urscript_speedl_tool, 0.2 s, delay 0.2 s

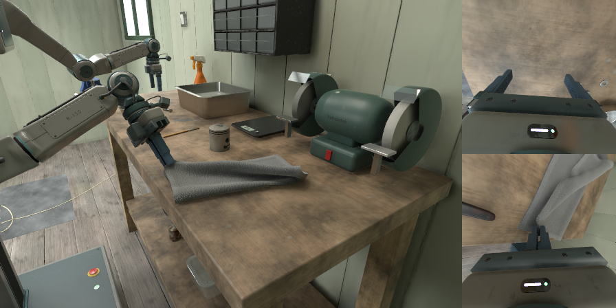R -159 285 613, 51 79 -34, 66 -62 -43, 4. L -408 261 1511, 0 100 0, 53 0 -85, 110. Camera 327, 0 40 92, 100 1 0

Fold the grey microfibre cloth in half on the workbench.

speedl(in_tool([0.000, 0.000, 0.000, 0.00, 0.00, 0.00]), a=5) # right
rq_move(245) # right
speedl(in_tool([0.000, 0.000, 0.000, 0.00, 0.00, 0.00]), a=5) # left
rq_move(0) # left
